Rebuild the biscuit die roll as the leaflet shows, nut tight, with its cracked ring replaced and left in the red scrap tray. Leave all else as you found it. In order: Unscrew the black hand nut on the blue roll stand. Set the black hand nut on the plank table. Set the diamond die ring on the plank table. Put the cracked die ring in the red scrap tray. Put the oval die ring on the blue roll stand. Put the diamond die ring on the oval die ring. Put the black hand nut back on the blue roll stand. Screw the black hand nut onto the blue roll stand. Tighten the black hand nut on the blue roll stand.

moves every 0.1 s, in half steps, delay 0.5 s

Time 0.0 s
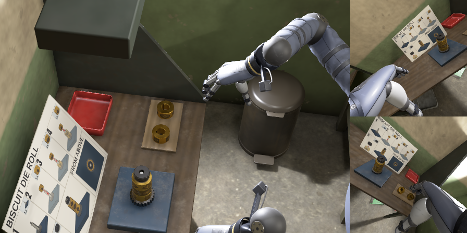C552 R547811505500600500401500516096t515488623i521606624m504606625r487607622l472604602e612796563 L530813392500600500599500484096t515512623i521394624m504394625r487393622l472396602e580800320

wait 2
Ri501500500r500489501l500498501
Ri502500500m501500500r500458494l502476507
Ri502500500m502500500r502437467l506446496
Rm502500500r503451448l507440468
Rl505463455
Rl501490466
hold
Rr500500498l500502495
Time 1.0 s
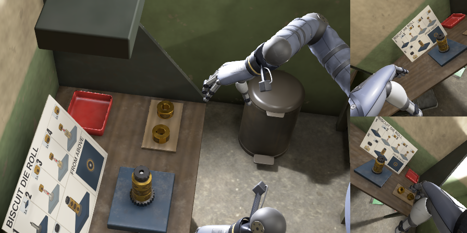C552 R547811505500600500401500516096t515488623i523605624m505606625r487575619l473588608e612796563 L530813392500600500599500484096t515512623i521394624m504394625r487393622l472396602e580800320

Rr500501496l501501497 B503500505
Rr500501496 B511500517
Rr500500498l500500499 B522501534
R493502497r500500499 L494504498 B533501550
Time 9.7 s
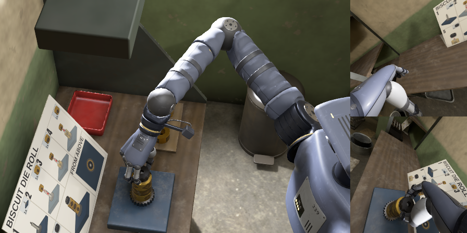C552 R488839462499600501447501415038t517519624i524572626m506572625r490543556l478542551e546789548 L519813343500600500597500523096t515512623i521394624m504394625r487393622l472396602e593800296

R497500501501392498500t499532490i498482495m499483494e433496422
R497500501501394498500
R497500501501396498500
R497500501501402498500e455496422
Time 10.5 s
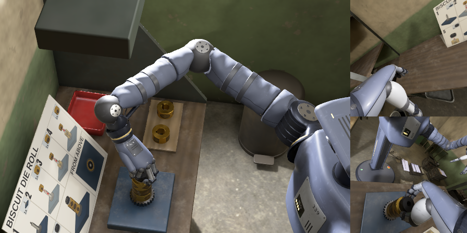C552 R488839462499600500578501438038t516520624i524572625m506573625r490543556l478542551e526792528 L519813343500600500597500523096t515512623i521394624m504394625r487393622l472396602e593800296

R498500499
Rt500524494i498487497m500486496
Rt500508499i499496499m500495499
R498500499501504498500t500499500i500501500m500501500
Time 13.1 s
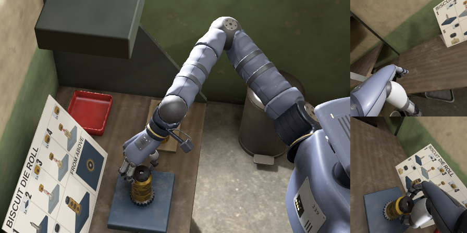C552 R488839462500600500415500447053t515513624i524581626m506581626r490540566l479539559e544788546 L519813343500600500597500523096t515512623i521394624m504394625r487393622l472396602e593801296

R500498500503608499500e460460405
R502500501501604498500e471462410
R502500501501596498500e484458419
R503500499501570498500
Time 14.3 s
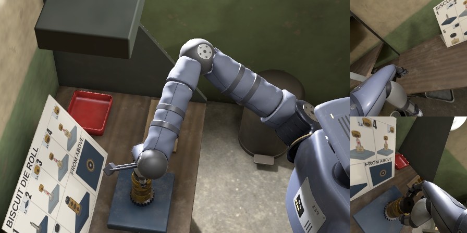C552 R488839462500600500483500599053t515513624i524581626m506581626r490540566l479539559e524771507 L519813343500600500597500523096t515512623i521394624m504394625r487393622l472396602e593800296

R503500499500488500500t500511500i500488500m500487499
R500500500500478500500t500504499i500499499m500497498
R500500500500446500500t500517496i499494498m499492496r500500498l500501498
R501500498500412500500t501530491i498488496m499487494r500500497l501500497e528498557
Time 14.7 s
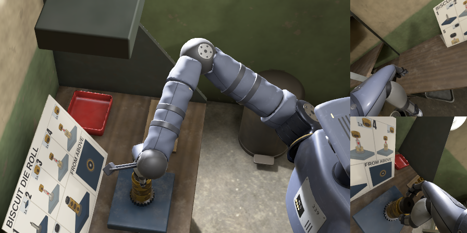C552 R488839462500600500483500598053t515513624i524581626m506581626r490540566l479539559e524770506 L519813343500600500597500523096t515512623i521394624m504394625r487393622l472396602e593800296

R500498500500396500500t502532490i498486496m500485494r500500497l501501497
R501498503500394500500t501533490i498484496m500483494r500500497l501501498
R499498502500394500500t501532490r500500497l500500498e548528598
R499498502500392500500r500500497l500500498
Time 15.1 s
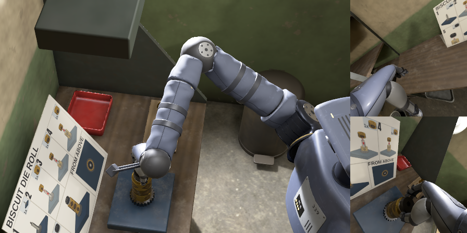C552 R488839462500600500474500596040t516517625i524573626m506573626r490540566l479539559e525770508 L519813343500600500597500523096t515512623i521394624m504394625r487393622l472396602e593800296

R499498502499392502500r500500497l500500498
R499498502497394501500e555556582
R499498502498402499500r500501497l500501498
R499498502498410499500
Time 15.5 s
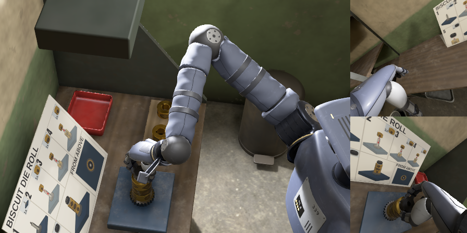C552 R488839462501600500417500556038t517520624i524573625m506573625r490540563l479540556e531772523 L519813343500600500597500523096t515512623i521394624m504394625r487393622l472396602e593801296

R499498502497414501500
R499498502497416501500t500532490r500501499l500501499
R497498503498418499500
R497498501498416499500
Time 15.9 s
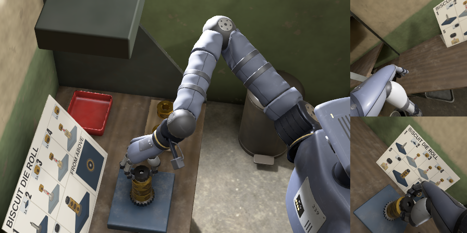C552 R488839462500600501402501481038t517520624i524573625m505573625r490540559l479540554e542782542 L519813343500600500597500523096t515512623i521394624m504394625r487393622l472396602e593800296

R497498501498412499500t499532490r499501499
R497498501498406499500
R497498501501400498500e446502453
R497498501501394498500
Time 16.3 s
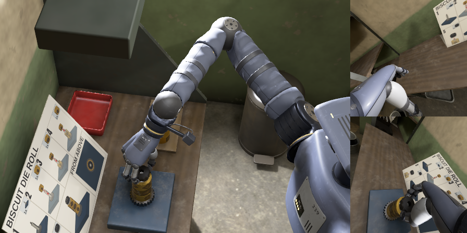C552 R488839462500600501433500425038t517520624i524573625m505573625r490541557l478541552e546790548 L519813343500600500597500523096t515512623i521394624m504394625r487393622l472396602e593800296

R497498501499392497500e435498429
R497498501499392497500
R496498498501392498500e441496414
R496498498501398498500
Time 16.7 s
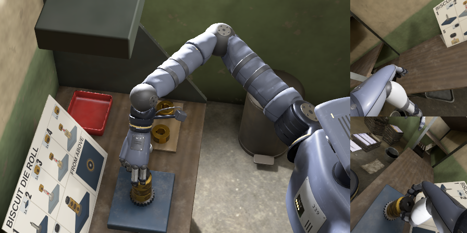C552 R488839462499600501492500400038t517520624i524573625m505573625r490542556l478542551e540793545 L519813343500600500597500523096t515512623i521394624m504394625r487393622l472396602e593800296

R498498499501406498500e459496426
R499498497501430498500
R499498497501466498500t499532490r500501500
hold
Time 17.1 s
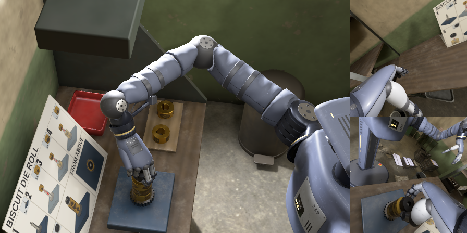C552 R488839462499600500564501424038t516520624i524573625m505573625r490542556l478542551e528793531 L519813343500600500597500523096t515512623i521394624m504394625r487393622l472396602e593800296

hold
hold
Rt499517497i499492499m500491498
R499498497502504501500t501500500i500499500m500499500
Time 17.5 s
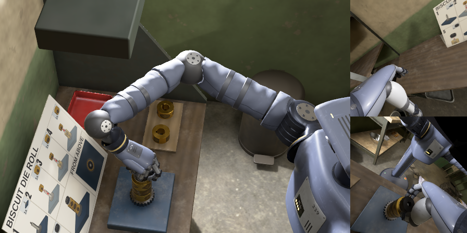C552 R488839462500600500598500479038t516520624i524573625m506573625r490542556l478542551e519793517 L519813343500600500597500523096t515512623i521394624m504394625r487393622l472396602e593800296

R499498497500508500500t500499500i500501500m500501500
R499500497501520498500t500498500i500502500m500502500
R499500497501554498500t500497500i500503500m500503500e518498534
R500500500500588500500t500492500i499507500m500507500r500499502l500499501
R501498503500606500500t500494500i499507500m500504500r500500504l500500503e550500582
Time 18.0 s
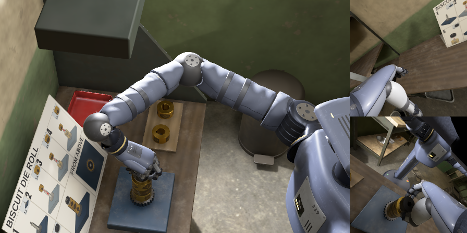C552 R488839462500600500599500483038t515520624i524573625m505574625r490543556l478542551e519793516 L519813343500600500597500523096t515512623i521394624m504394625r487393622l472396602e593800296

R501498503498610499500t500497500i500503500r500499504l500499504
R502498501498610499500i500499500
R503500499498608499500t500501500r500497504l501497504e567498574
R503498499498606499500m501500499r500498504l501498503
